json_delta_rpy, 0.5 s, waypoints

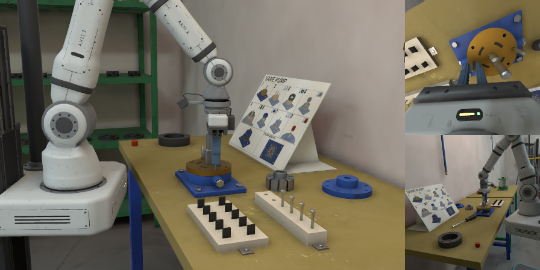R 424 9 85, -1 0 -100, 0 100 0, 15. Base. Camera 352 -1056 368, 3 98 -20, 100 -3 0

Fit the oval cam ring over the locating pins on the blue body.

{"arm": {"position": {"x": -2.2, "y": 14.3, "z": 95.8}, "rotation": {"roll": 0.0, "pitch": -0.1, "yaw": 1.3}, "grip": 0.38}, "base": {"forward": -0.1, "left": 0.0, "turn_left": 0.0}}
